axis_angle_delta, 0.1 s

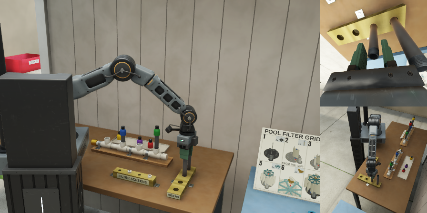R 48 -555 134, 0 -1 -100, 86 -50 0, 34. Base. Camera -1204 -368 774, 95 -5 -31, -4 -100 3

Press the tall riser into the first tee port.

position: 0.0 0.0 0.0; rotation: -1.00 -0.02 0.02 0.1
